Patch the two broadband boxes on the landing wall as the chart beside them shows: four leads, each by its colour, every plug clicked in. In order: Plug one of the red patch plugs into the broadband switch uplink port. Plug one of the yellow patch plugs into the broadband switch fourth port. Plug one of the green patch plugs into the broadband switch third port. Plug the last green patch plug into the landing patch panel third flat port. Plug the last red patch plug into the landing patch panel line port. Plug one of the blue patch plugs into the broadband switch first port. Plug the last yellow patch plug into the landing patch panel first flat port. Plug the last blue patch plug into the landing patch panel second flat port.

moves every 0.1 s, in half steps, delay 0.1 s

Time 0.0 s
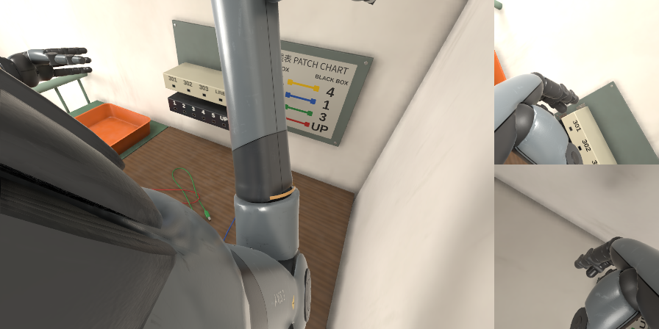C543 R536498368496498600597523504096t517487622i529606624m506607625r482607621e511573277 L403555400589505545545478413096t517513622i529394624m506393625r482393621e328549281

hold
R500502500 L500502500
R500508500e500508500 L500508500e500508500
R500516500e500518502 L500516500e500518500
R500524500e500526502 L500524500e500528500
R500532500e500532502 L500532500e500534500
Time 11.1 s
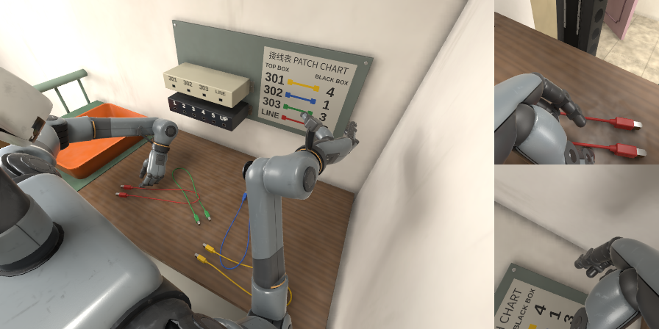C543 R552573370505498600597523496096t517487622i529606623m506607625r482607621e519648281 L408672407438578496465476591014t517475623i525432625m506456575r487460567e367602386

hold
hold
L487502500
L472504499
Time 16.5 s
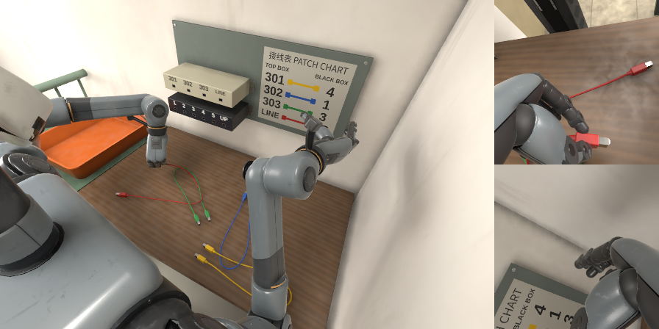C543 R552573370505498600597523496096t517487622i529606623m506607625r482607621e519648281 L426653418494591541494459591001t517467623i524444625m506455564r486458556e357587382

L572462512524538458500
L568464509525538460500
L568464507525538460500
L567464505525538460500
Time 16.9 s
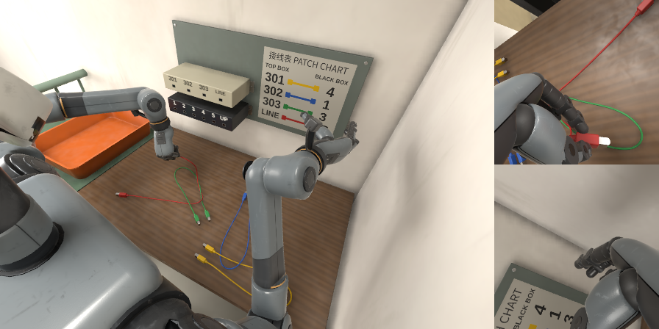C543 R552573370505498600597523496096t517487622i529606623m506607625r482607621e519648281 L443644420534579552504444583001t517467623i524444625m506455564r486458556e354585380

L565466504525538460500
L563466500524540458500
L564466495524540458500
L561468492525538460500
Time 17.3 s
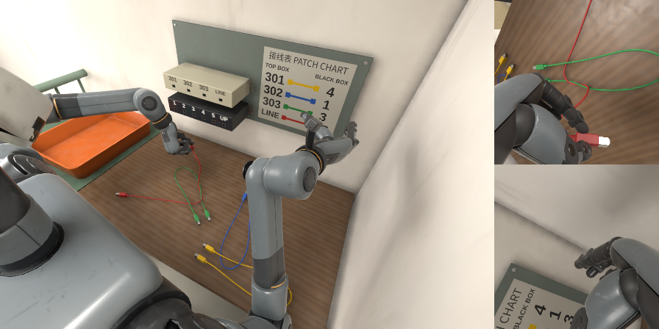C543 R552573370505498600597523496096t517487622i529606623m506607625r482607621e519648281 L461635420573550546507427568001t517467623i524444625m506455564r486458556e352586378

L561468492523538461500
L557472500523536461500
L554476509521532463500
L544484519519528468500
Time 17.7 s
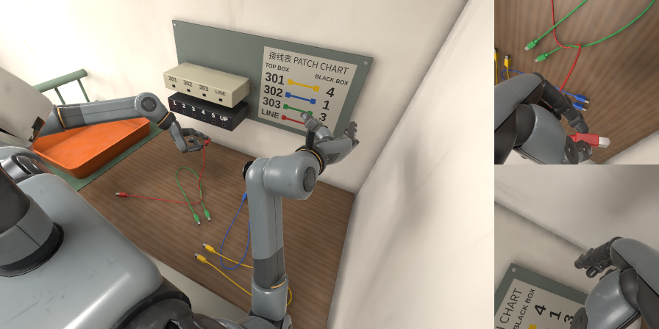C543 R552573370505498600597523496096t517487622i529606623m506607625r482607621e519648281 L472629419592523532502417556001t517467623i524444625m506455564r486458556e353597378

L536490526515522476500
L523496526509514484500
L513500519506508492500
L504500511
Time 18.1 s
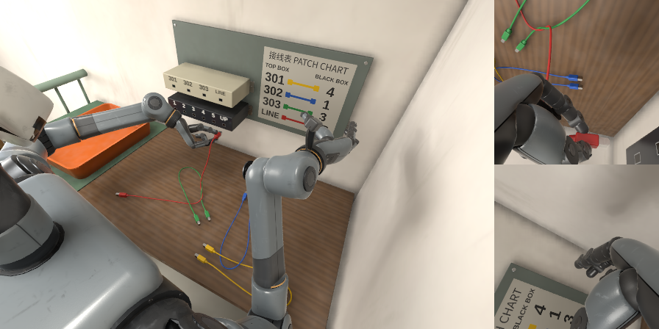C543 R552573370505498600597523496096t517487622i529606623m506607625r482607621e519648281 L478627424597509521497413549001t517467623i524444625m506455564r486458556e358606379

hold
hold
hold
hold
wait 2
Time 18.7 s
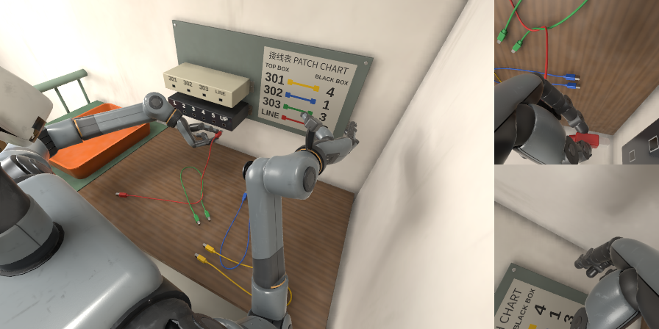C543 R552573370505498600597523496096t517487622i529606623m506607625r482607621e519648281 L478627424597509521497413549001t517467623i524444625m506455564r486458556e358606380

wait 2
L501498504501500497500
L503496509503500495500
L503494516506500494500
L503494520508498493500
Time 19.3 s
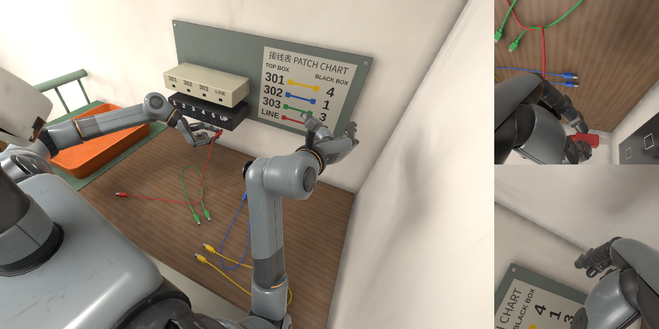C543 R552573370505498600597523496096t517487622i529606623m506607625r482607621e519648281 L479626426598505521494412547001t517467623i524444625m506455564r486458556e359608379

L501494516506498494500
L500494513504498494500
hold
hold
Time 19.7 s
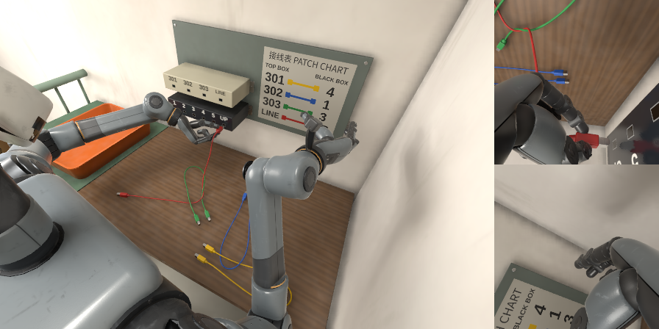C543 R552573370505498600597523496096t517487622i529606623m506607625r482607621e519648281 L479625429597501523490411544001t517467623i524444625m506455564r486458556e359609379

hold
hold
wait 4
L503500501498502501500
L503498503496504501500
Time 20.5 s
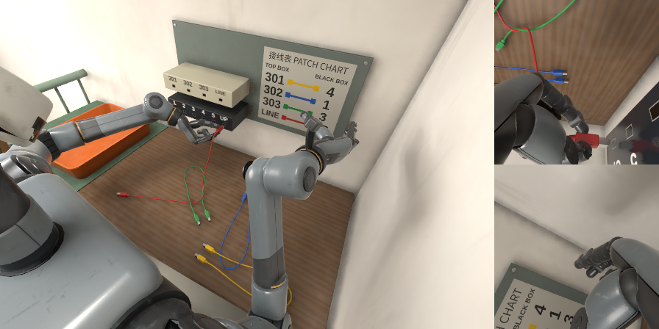C543 R552573370505498600597523496096t517487622i529606623m506607625r482607621e519648281 L479625429597501522491411544001t517467623i524444625m506455564r486458556e360609379

L502498506497504503500
L503500508497504503500
L505498509
L505500509
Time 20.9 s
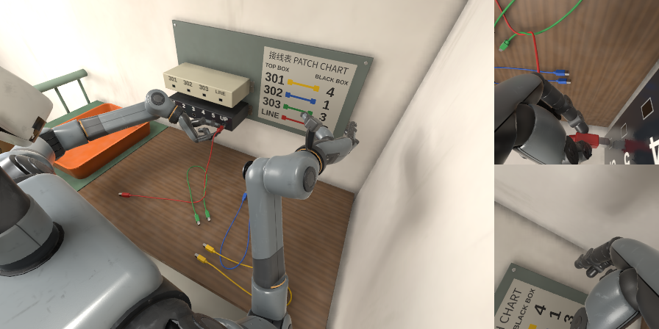C543 R552573370505498600597523496096t517487622i529606623m506607625r482607621e519648281 L480625431598503520493412547001t517467623i524444625m506455564r486458556e362609381

L505500509
L505500509
L506500511
L506500511
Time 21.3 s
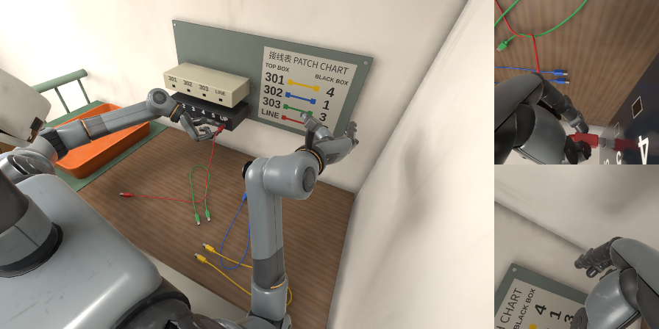C543 R552573370505498600597523496096t517487622i529606623m506607625r482607621e519648281 L481625432598503519494412547001t516466623i524443625m506455564r486458556e363610382

hold
hold
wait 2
Lt505479491i498521490m500500501r500500501
L504498505t506468484i497531482
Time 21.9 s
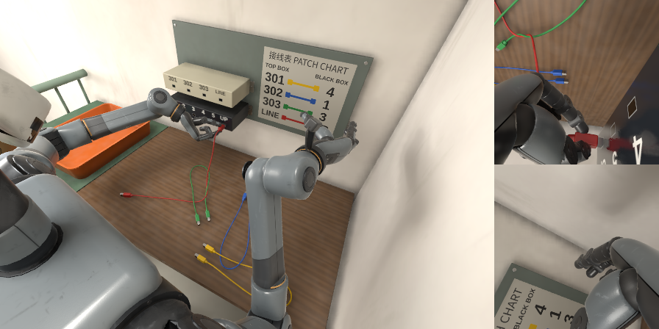C543 R552573370505498600597523496096t517487622i529606623m506607625r482607621e519648281 L481625433598503519494412547000t516466623i524444625m506455564r486458557e364610382

L506498506
L506498506t507468485i497533481m500500499
L506498506r500500499
L510496509t509470485
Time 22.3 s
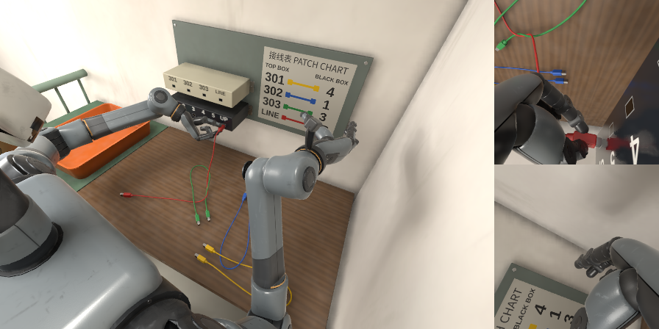C543 R552573370505498600597523496096t517487622i529606623m506607625r482607621e519648281 L481625433598503519494412547000t514464622i524443625m506455564r486458557e364610382

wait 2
Lt510471486i498534480
hold
Lt513471486
Lt516472486
